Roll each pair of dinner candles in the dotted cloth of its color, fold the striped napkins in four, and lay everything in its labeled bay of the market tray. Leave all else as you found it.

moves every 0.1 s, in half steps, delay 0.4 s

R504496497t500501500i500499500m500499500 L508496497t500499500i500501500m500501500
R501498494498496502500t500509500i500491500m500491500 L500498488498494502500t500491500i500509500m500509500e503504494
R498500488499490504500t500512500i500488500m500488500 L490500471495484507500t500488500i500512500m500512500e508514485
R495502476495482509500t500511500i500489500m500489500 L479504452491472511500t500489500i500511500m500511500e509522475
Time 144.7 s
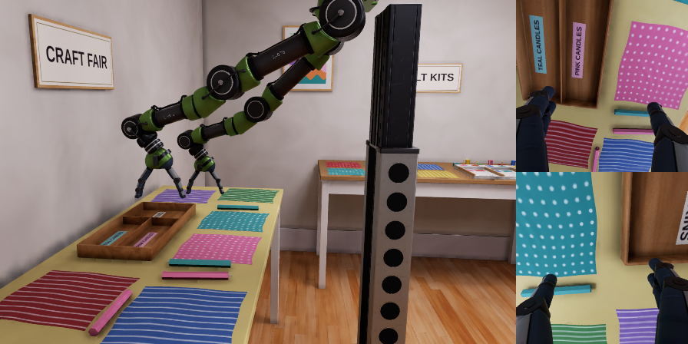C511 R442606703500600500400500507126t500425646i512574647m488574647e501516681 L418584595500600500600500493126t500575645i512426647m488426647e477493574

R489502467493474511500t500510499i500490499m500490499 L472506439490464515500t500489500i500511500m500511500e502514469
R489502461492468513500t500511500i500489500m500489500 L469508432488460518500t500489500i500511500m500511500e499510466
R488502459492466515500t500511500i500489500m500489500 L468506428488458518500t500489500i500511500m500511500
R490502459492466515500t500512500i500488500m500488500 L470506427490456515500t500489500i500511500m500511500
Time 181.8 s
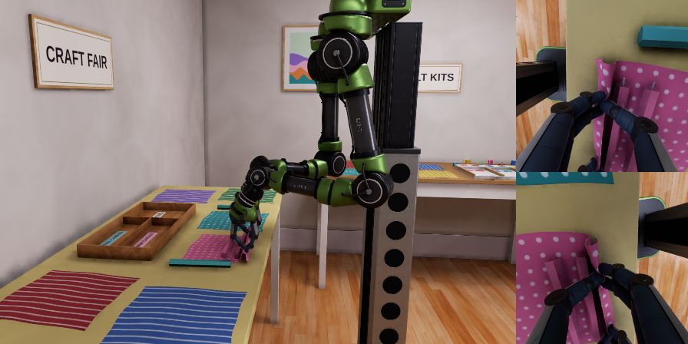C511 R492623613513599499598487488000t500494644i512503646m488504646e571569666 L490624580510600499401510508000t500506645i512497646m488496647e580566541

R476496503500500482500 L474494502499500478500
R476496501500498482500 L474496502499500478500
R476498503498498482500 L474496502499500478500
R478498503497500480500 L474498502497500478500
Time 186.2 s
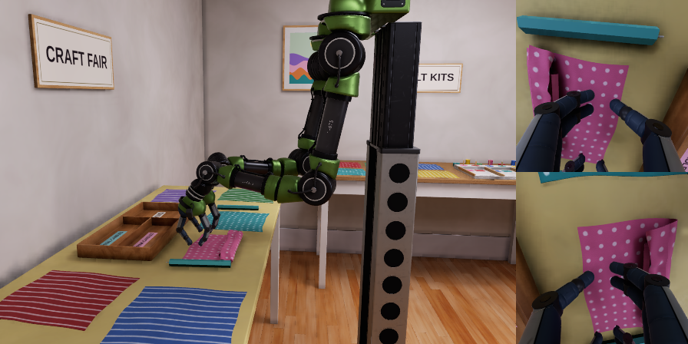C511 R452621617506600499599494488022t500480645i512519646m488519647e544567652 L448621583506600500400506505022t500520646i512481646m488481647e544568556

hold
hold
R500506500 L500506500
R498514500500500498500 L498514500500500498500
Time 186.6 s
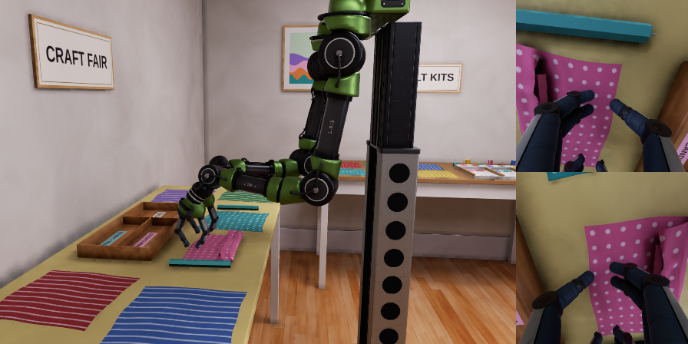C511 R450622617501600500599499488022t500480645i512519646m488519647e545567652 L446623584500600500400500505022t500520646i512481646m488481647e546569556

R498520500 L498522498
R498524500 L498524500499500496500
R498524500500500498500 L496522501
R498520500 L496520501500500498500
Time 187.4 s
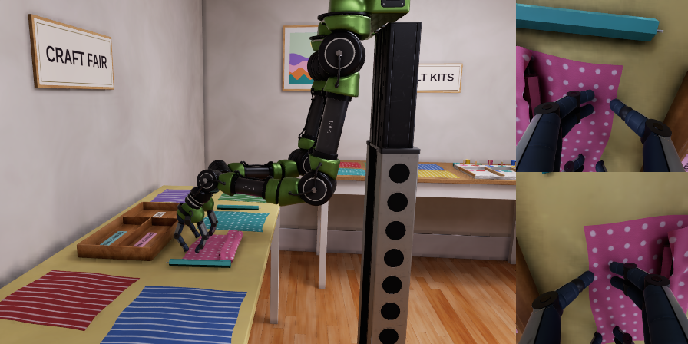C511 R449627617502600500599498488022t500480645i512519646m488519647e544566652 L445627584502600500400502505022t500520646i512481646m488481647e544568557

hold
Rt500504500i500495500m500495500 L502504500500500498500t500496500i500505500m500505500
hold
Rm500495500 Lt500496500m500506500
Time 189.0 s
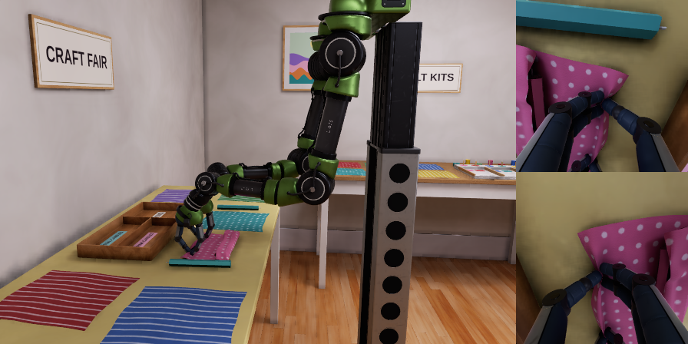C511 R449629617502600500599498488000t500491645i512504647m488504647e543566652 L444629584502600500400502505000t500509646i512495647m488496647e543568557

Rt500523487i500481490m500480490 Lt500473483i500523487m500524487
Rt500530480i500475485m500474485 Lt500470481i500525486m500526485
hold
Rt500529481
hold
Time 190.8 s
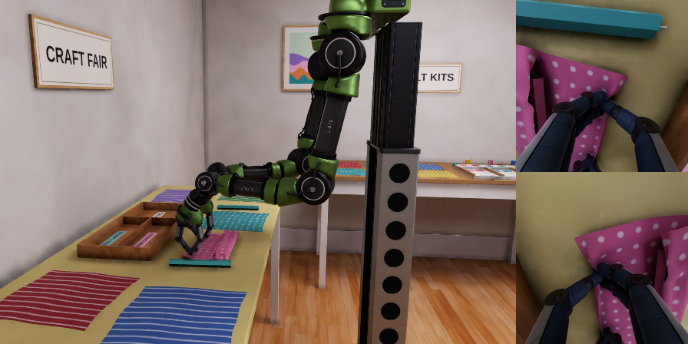C511 R449629617502600499599498488000t500493645i512502647m488503647e543566652 L444629584503600500400503505000t500507645i512498647m488498647e543568557

R522458501500500516500 L524454497502500516500
R526460500500500518500 L526458497501500520500
R526462500500500518500 L528458496501500520500
R528466500503500520500 L532460496501500522500
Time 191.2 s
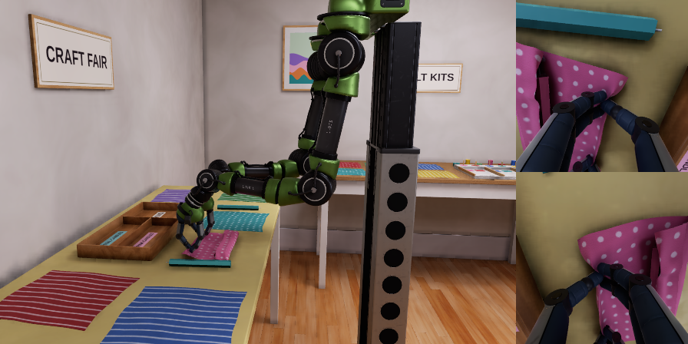C511 R450625617500600500599499488000t500493645i512502647m488502647e545567652 L445625584501600500400501505000t500507645i512498647m488498647e545568556

R530472500503500520500 L536464495501502522500
R532476500503500520500 L540468495501502522500
R534478499503500520500 L542472496501502522500
R536480499501500520500 L546478496501500524500
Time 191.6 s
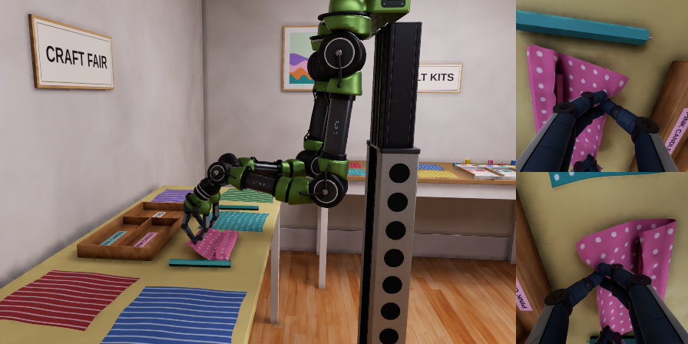C511 R453618617490600500599509489000t500494645i512502647m488502647e552568655 L449618584490600501401490505000t500507645i512498647m488498647e553569554

R536482499501500520500 L548482496501500524500
R540488499501500520500 L550488493501500522500
R542492498503500520500 L552492495501502522500
R546494498503500520500t500528482 L552496495501502520500
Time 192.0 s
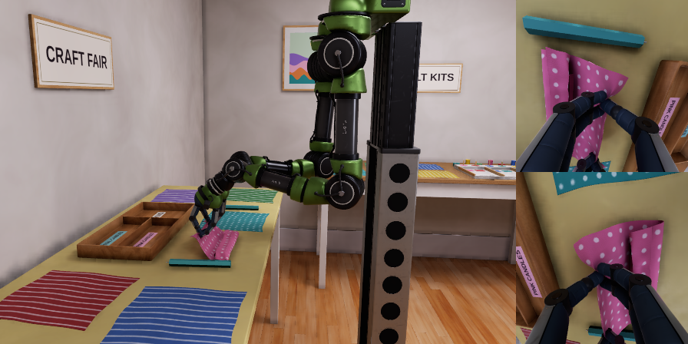C511 R458613616479598501597521489000t500494645i512502647m488502647e560569659 L455612583477597502403477506000t500507645i512498647m488498647e565569549

R546498498503500520500 L552500495501502520500
R548502498500500518500 L550506495500500518500
R548506498500500516500i500476486 L550512493500500516500
R550510497502500516500 L548514496500502514500
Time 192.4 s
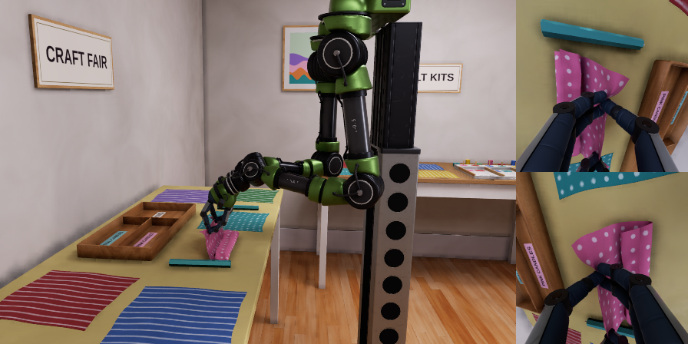C511 R464611616467594501594533489000t500494645i512502647m488502647e568569664 L462610582465593503407464506000t500507645i512498647m488498647e577567543

R550514497502500514500 L548518494499502510500
R548520499502500512500 L544524494
R544524498 L540528495499500504500
R542530498501500504500 L536532497
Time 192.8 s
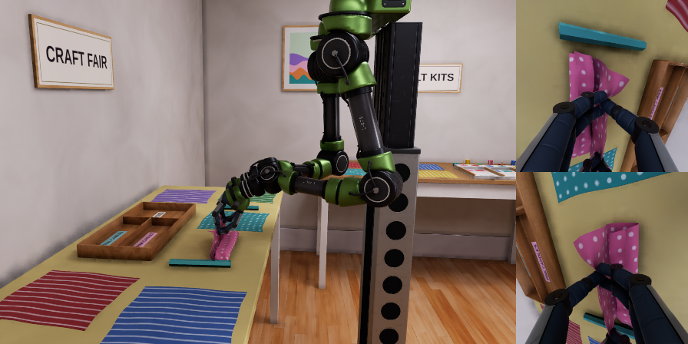C511 R472611615457590502590543489000t500494644i512502647m488502647e575569671 L471610582455589503411454506000t500506645i512498647m488498647e586564535

R536534499 L534536495500500498500
R530540500501500496500 L528540496499500494500
R524542501501498490500 L522542497499500490500
R518542502500500488500 L516540498499500490500
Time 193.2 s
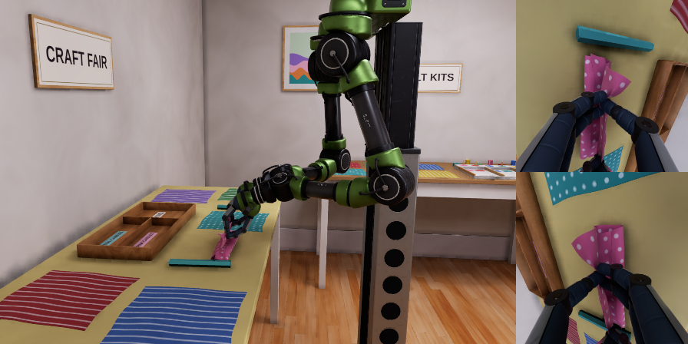C511 R480614614450587503586550490000t500494644i512502647m488502647e578567678 L479615581450587503414450507000t500506645i512498647m488498647e591560528

R514538500498500488500 L512536496499500490500
R508530501499500490500 L508528497499500492500
R506520501 L506520497499500494500
R504510501 L504510499499500496500
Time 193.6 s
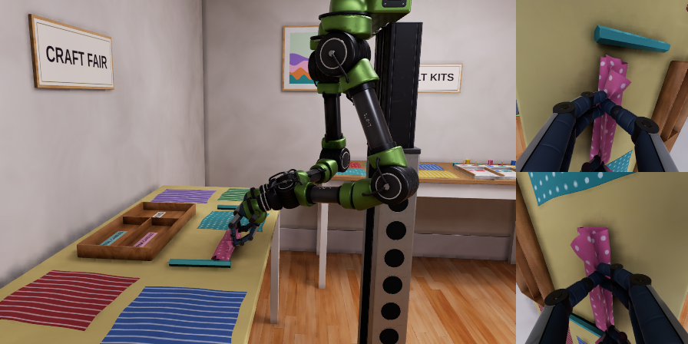C511 R485620614452588503587548490000t500494644i512502647m488502647e578567679 L483621581452588503412452507000t500506645i512498647m488498647e591560526

hold
R502502502
hold
hold
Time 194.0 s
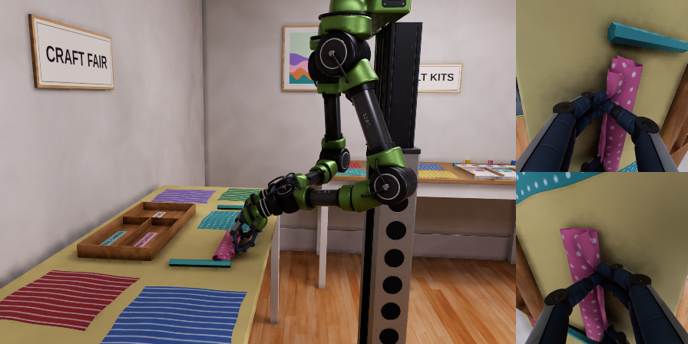C511 R487626614457590502590543490000t500494644i512502647m488502647e578567678 L484626581457590503410457508000t500506645i512498647m488498647e590560527

R502500502t500525485i500480488m500479488 L504498497t500475484i500520488m500521488
R505498503t500511493i500494494m500493494 L506498499t500489492i500506494m500507494
R508498503t500493500i500510499m500510499 L508498499t500506499i500490499m500490499
R510498503t500487501i500516500m500515500 L508496499t500513501i500484500m500484500
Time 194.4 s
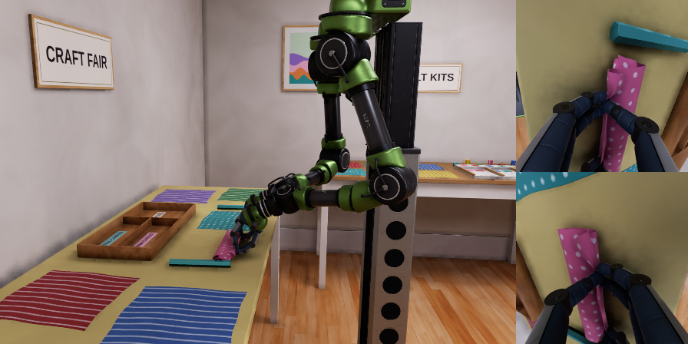C511 R487626614457590502590543490000t500494644i512502647m488502647e578567678 L484627581458591503410458508000t500506645i512498647m488498647e590560527

R512496500t500484502i500517501m500516500 L510496499t500515502i500483501m500483501
R512494498t500490502i500511501m500511501 L512494500t500510502i500489501m500489501
R512490498t500497501i500504501m500504501 L512490500t500503500i500496500m500496500
R510486501 L512486498
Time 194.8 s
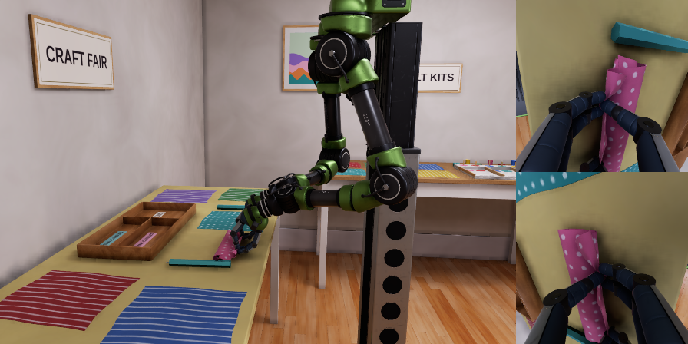C511 R488626614458591502590542490000t500493643i512506645m488506646e578567679 L485626580458591503410458508000t500508643i512494645m488494645e590560527

R508488501t500501500i500499500m500499500 Lt500499500i500501500
hold
L502498502
hold
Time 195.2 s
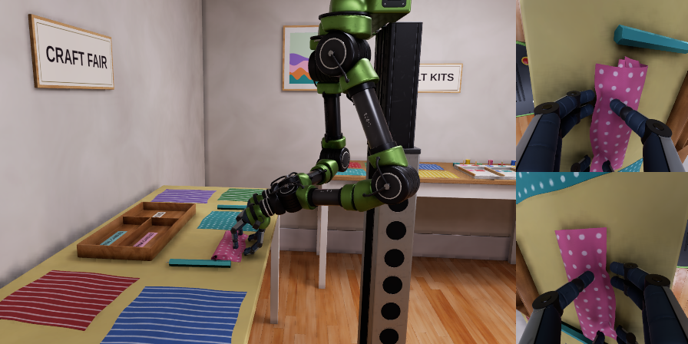C511 R490624614458590502590543490022t500480646i512519647m488519647e578567680 L487625580458591503410458508021t500519645i512481646m488481646e591559525

hold
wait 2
R501486506499502492500t500492500i500508500m500508500 L500492502499500496500t500509500i500491500m500492500
R500470516498502484500t500490500i500509500m500510500 L498484502499500492500t500517500i500483500m500483500
R498450533497506474500 L497472505500500486500t500524500i500475500m500476500
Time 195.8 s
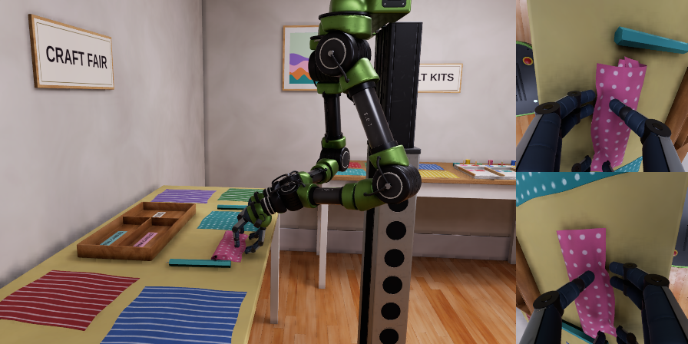C511 R490624614458591502590542490020t500481646i512519647m488518647e578567681 L488624580458591503410458508020t500519645i512482646m488482646e591559524

R496440547496508468500 L495464509500500482500t500521500i500479500m500479500
R492446564496510468500i500502500 L493462511499500478500i500486500
R488460576497512474500 L492464515497500478500
R484474587497514478500 L485470522497500478500
R482478591497516480500 L478476533499500478500
